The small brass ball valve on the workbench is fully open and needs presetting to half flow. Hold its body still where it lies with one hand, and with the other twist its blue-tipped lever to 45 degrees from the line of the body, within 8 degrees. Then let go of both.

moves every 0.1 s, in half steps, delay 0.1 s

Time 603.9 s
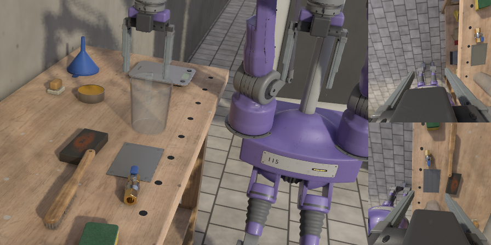C527 R485598492500600500403500523080e556553564 L568585467500600500403500523080e633557536

hold
L500508500498500500500
L498520500494498501500
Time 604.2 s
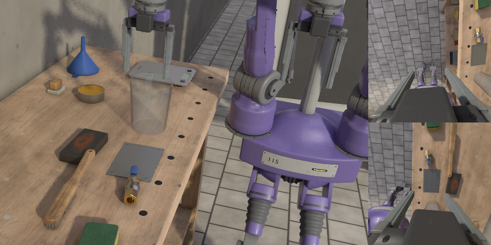C527 R485598492500600500403500523080e556553564 L568586467500600500403500523080e634557536

R500496498 L488540501490498501500
R500492496 L472562503484496502500
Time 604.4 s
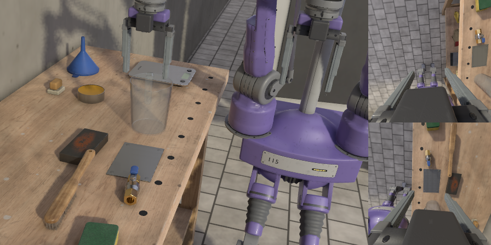C527 R485597492500600500403500523080e556553564 L567590467500600496403500523080e636555539

R499484490500498500500 L452574505480494502500
R498474484500496500500 L435576511480494504500
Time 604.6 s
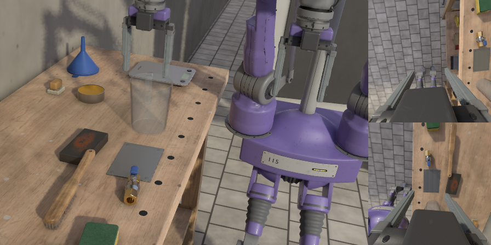C527 R485597491500600500403500523080e555553564 L564596468499600491402501521080e637554541

R495468472500496500500 L421572515480496504500
R494468460500496500500 L415566515480496502500
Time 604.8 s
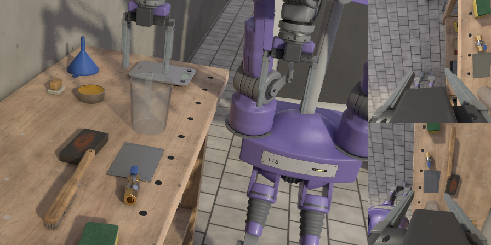C527 R485592488500600500402500521080e552555560 L554606470498598482402501518080e638553543

R495482452500494500500 L409558514480496502500
R494502448500494500460 L407554514480494502468
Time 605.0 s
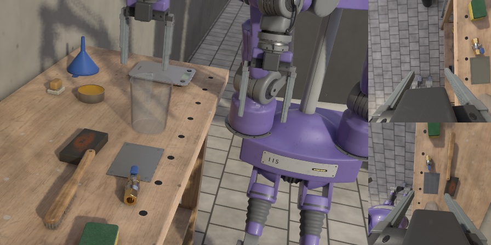C527 R484590485500600500402500520080e550556558 L547611471498597476402502517080e636554543

R495522452500496500460 L405550516480494504500
R496536460500496500460 L405548516480496504500
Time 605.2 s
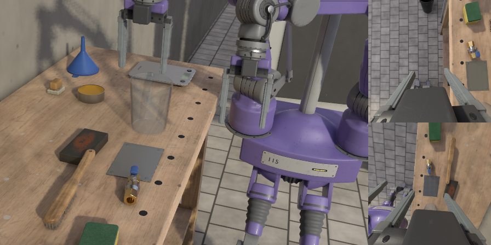C527 R484591479500600500402500518071e546559553 L537616472498595469401503515069e631555542

R497546468498494500468 L405546516480496504500
R497552474498494500500 L403544515480496502500
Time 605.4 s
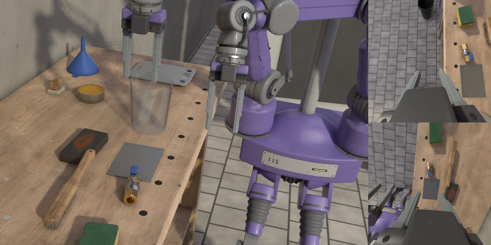C527 R483597475500600500401500516040e545560551 L525623474497592460401502513048e622559541

R498554480500496500500 L401544515480496502500
R498556484500496500500 L401544513480496504500
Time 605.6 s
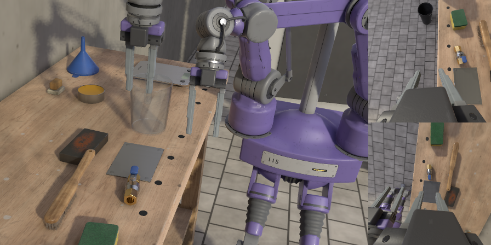C527 R483601473500600500401500514031e545560551 L517626476497589455401503511048e618561541

R499556488500494500500 L403542511480494504500
R499556490500494500500 L406542508480494504500
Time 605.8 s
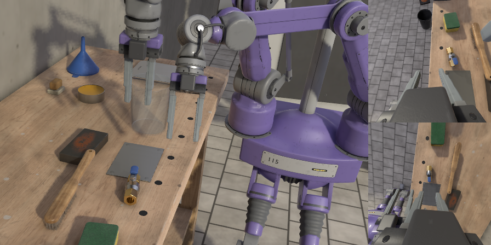C527 R483609471500600500401500512031e546560551 L504632477497585447400502508048e605570541

R499556492500494500500 L414542505480496502500
R499556492 L426538502480496502500
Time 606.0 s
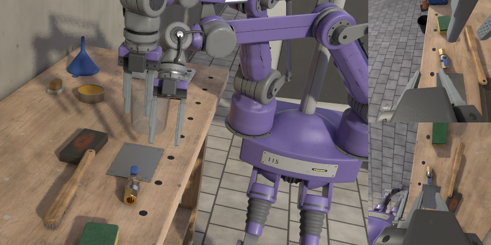C527 R483615470500600500400500510031e547560551 L494636478497581441400502506048e596577542

R501556494500496500500 L441532498480496504500
R502556496500494500500 L455526495482496504500
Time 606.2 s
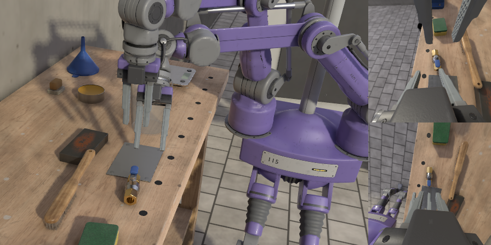C527 R483621469500600500400500509031e547560551 L488640478498576435400501505048e590584543

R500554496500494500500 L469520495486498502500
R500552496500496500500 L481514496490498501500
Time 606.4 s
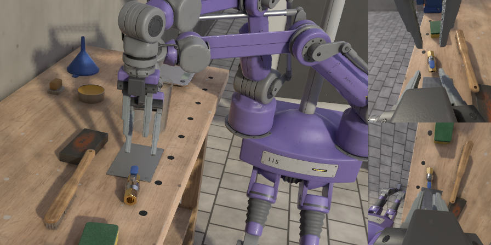C527 R483625469500600500400500507031e547560551 L485642477498573432400500504048e588586543

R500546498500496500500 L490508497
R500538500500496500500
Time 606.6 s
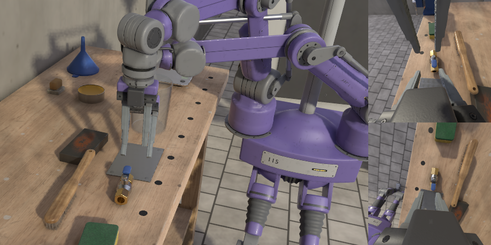C527 R483631469500600500400500505031e547560550 L483643477498571430400500503048e586589543

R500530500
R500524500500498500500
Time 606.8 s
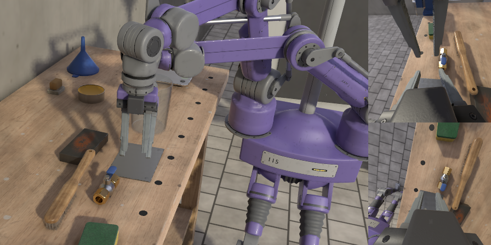C527 R483635469500600500400500504031e547560550 L483643477498571430400500503048e585590544

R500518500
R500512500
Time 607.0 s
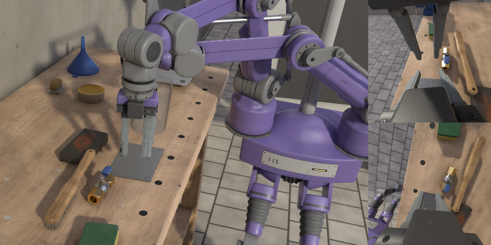C527 R483637469500600500400500503031e546560550 L483643477498571430400500503048e585590544

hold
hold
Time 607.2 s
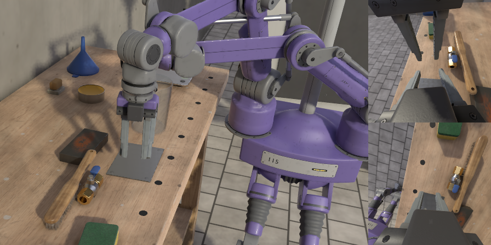C527 R483638469500600500400500503031e546560550 L483643477498571430400500503048e585590544

hold
R500492498 L500492498498500500500
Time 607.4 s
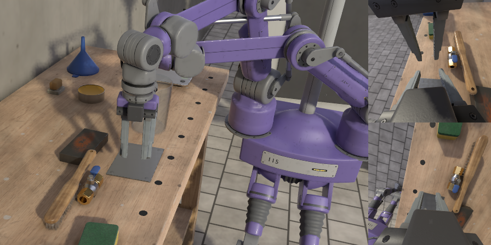C527 R483638469500600500400500503031e546560550 L483643477498571430400500503048e585590544

R498476496e498478498 L500476496e500476496
R498458496e500454496 L500458496e499452492
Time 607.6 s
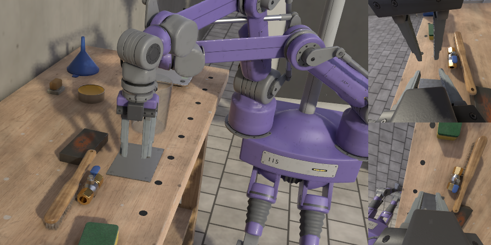C527 R483637468500600500400500503031e546560550 L483642476498571429400500503048e585590544

R499446494498500500500e500438496 L499446494e499436490
R499450494e502440498 L499450492500500500500e499438490
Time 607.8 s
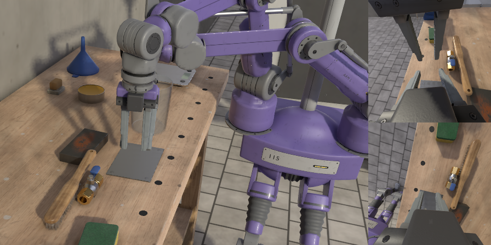C527 R482630468500600499400500503031e546553549 L483635476498570429400500503048e585582542

R500456500e499442494 L500456498e499440490
R500470504e499444494 L501470506e499440490
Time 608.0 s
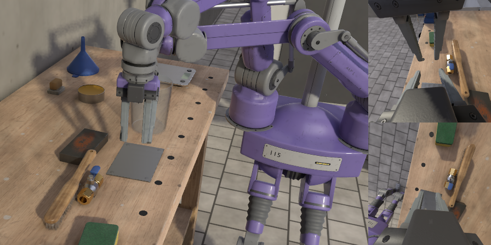C527 R482625467500600499400500503031e546550549 L483631475498570429400500503048e585579542

R501490508502500500500e499454494 L501490508502500500500e497452492
R501502506 L501504506
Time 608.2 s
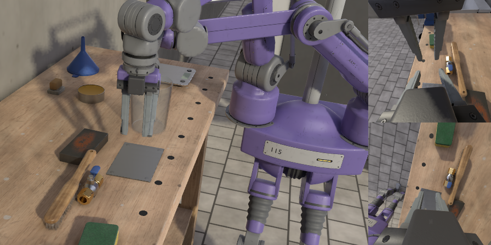C527 R482623468500600499400500503031e547541548 L483628476498570429400500503048e585569540

R500506504
hold
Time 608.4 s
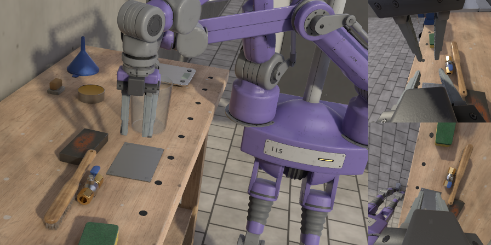C527 R482624468500600500400500503031e547540548 L483629476498571429400500503048e585568540

L501492506
L500496498500500500488
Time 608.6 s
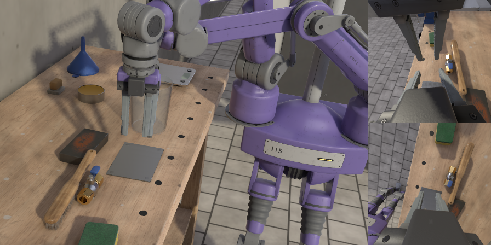C527 R482624469500600500400500503031e547541548 L483629477498571429400500503048e585569540

R487504491500502500500 L493510487500502500500
R467512492500506500500 L480526480500506500500
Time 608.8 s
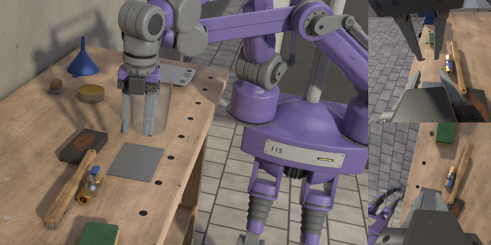C527 R482623469500600500400500503031e547541548 L483629477498571429400500503048e585569540

R447520494498512500500 L462536482500512500500
R435526491498516500500 L444540486498516500500
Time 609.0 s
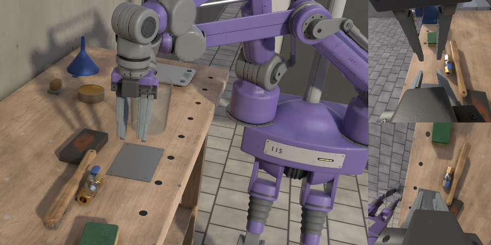C527 R478625468500600500400500506031e545542547 L480632474496571429400500506036e584571540

R430532489496516500500 L434540487498516500500
R432536489496516500500 L432538489498516500500
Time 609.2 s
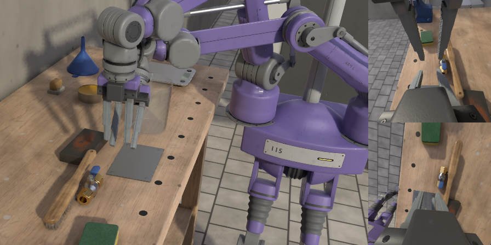C527 R469629467500600498401500514031e538546543 L472638473491570429401500513036e579580538

R449536491498514500500 L443534492498514500500
R469532495498510500500 L461526496498510500500
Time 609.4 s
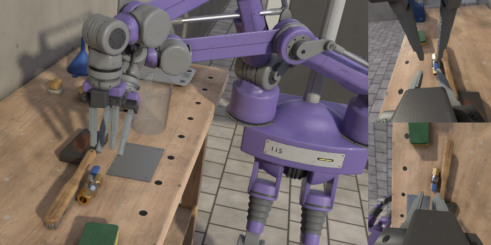C527 R464632466500600497402500518031e536548541 L467641472488570429402500517036e577585538

R488520499 L479514496500506500500
R498508500
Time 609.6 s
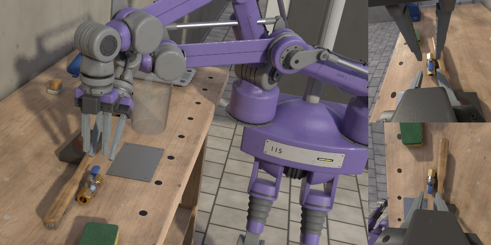C527 R461636466500600497402500521031e533550539 L463643472486570430402501521036e573593538

L498500498
hold
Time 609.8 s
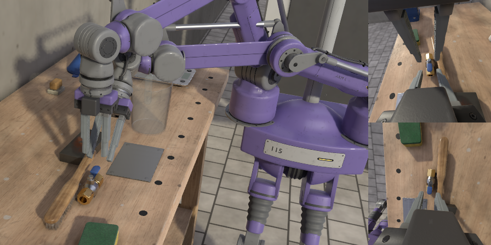C527 R461636466500600497402500521031e533550539 L463643471485570430402501521036e573594538

R500498500500500500497 L500500500500500502496
R500504500 L500506500
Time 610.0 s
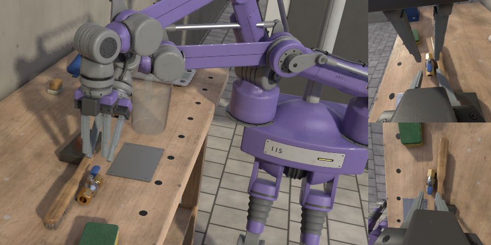C527 R461636466500600497402500521031e533550539 L463643471485570430402500521036e573594538

R500512500 L500514496
R500524498 L499526492
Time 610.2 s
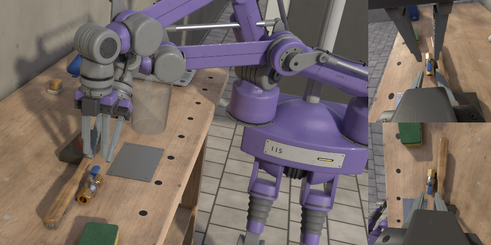C527 R462637466499600497402500521028e533550539 L463645471485570430402500521032e573594538

R498532498 L497536488500502502500
R498536500 L497538486500502504500
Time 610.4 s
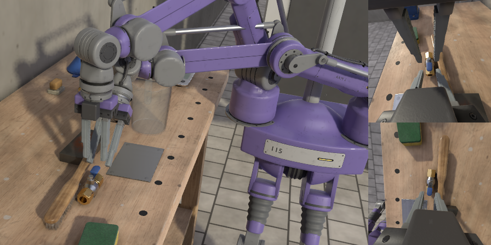C527 R461639465500600497402500521028e533551539 L462647470485570430402500521032e573594537

R500536500 L498536486
R500532500 L499530490500500502500
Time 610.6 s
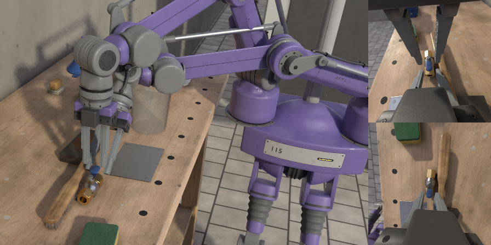C527 R461644466499600497402500521028e531552538 L462653468483569430402498522032e573596536

R500526500 L497524492
R500518500 L497516494500500502500
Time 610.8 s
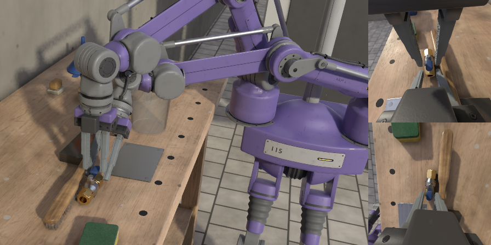C527 R461647465499600497402500521028e531552537 L462655468483569430402497522032e573596536

R500512500 L500510496
L500504498
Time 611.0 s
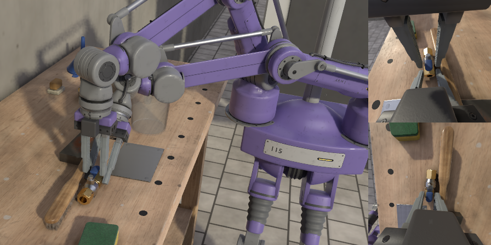C527 R461649465500600497402500521028e531553537 L462656467482569430402497522032e573598536

R500502500 L500502498
hold
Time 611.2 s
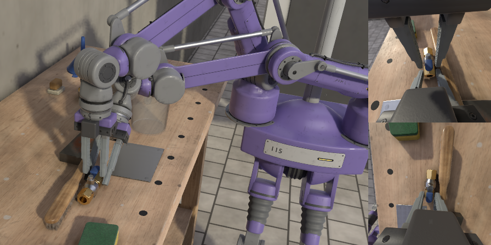C527 R461649465500600497402500521028e530553537 L462657467482569430402497522032e573598535

hold
R500500500500500500472 L500500500500500500468
hold
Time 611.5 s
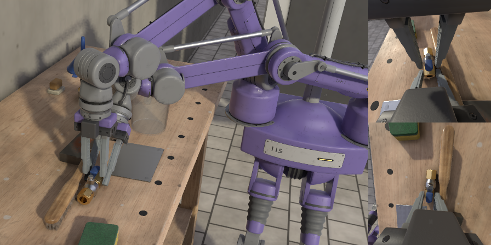C527 R461649465500600497402500521028e530553537 L462657467482569430402497522032e573598535

hold
hold
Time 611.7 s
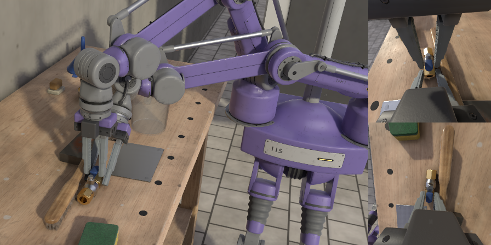C527 R461649466500600497402500521016e530553537 L462657467482569430402497522026e573598535

hold
hold
hold
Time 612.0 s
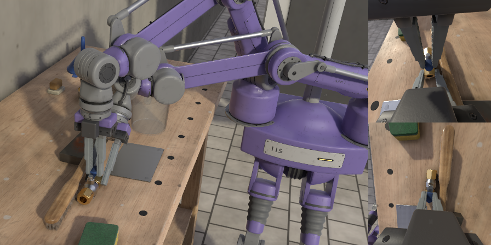C527 R461649466500600497402500521014e530553537 L462657467482569430402497522026e573598535

R500500498500504500500
R502500498500510500500
R504500498500520500500
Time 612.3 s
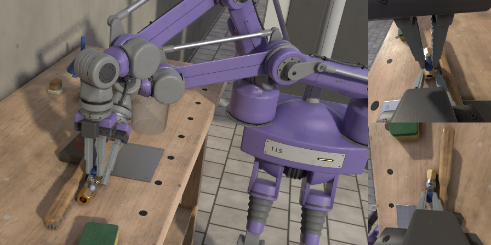C527 R461649465499600497403500523014e530553536 L462657467482569430403497522026e573598535

R506500497500530500500
R508500497500536500500
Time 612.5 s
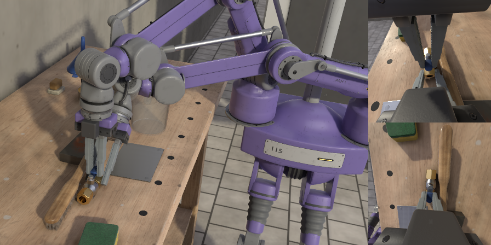C527 R462649465499600497404500527014e531553536 L462657467482569430403497523026e573598535

R508500497500538500500
R508500495500538500500
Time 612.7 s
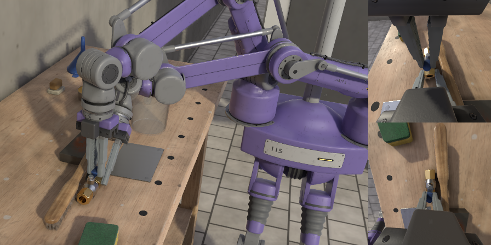C527 R462649465498600497408500539014e531553536 L462657467481569430403497523026e573597535

R508500495500538500500
R508500495500538500500
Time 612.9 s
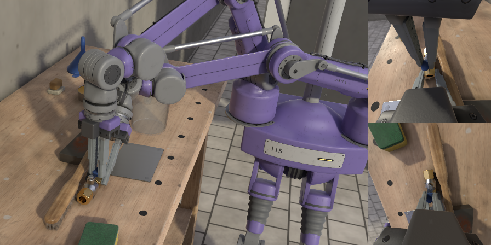C527 R463649465498600498414499550014e532553536 L462657467481569430403497523026e573597535

R508500495498540498500
R507500493500540498500
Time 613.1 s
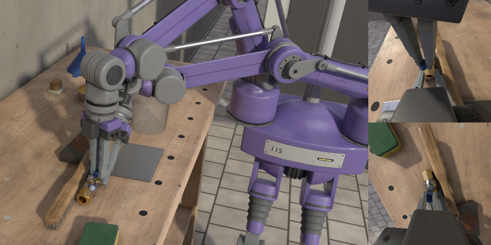C527 R464649464497600498423499564014e532552536 L462657467481569430403497523026e573597535

R505500493500538500500
R505500493500534500500
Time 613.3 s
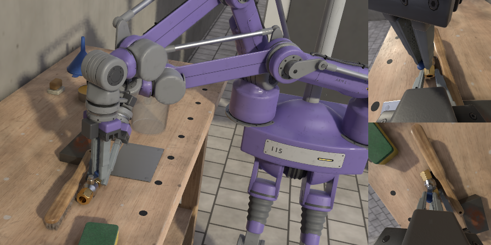C527 R464649464497600498430500572014e532553536 L462656467482569430403497523026e573597535

R505500493500532500500
R504500496500526498500
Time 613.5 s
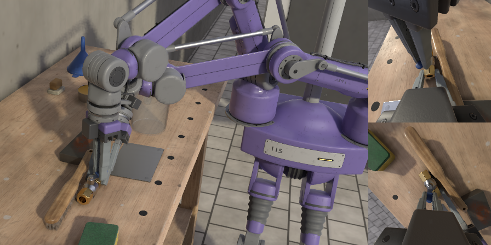C527 R465649463497600498441499581014e532553536 L462656467481569430403497523026e573597535

R502500496500518498500
R502500498
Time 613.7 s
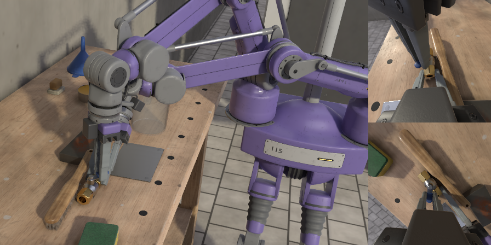C527 R465649463497600498448500585014e532553535 L462656467482569430403497523026e573597535

hold
R502500498500502500500
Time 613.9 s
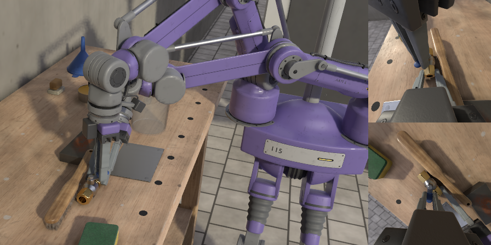C527 R465649463497600499450500586014e532553535 L462656467482569430403497523026e573597535

hold
R502500498500502500512 L498502502500498500510
L498502502500498500507
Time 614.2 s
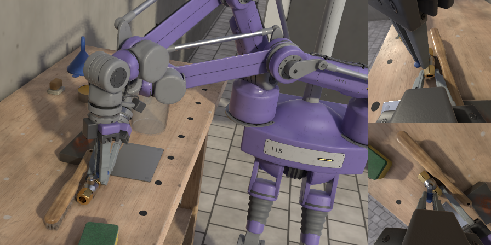C527 R465649463497600499450500587014e533553535 L462656467481569430403497523026e573597535

hold
R498500502
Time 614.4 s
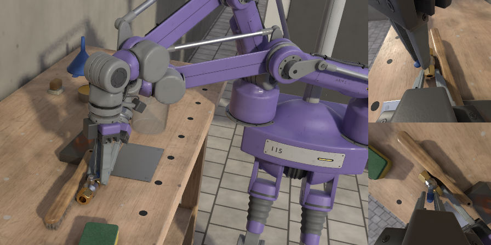C527 R465649462497600499450500587026e533553535 L462657467482569430403497522033e573598535

hold
R500492502 L502496502
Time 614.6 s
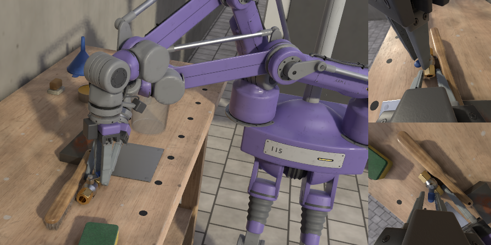C527 R465649462497600499451500587026e533553535 L461657467482569430402497522033e573598536

R502480500 L503488508
R504456504 L504474518
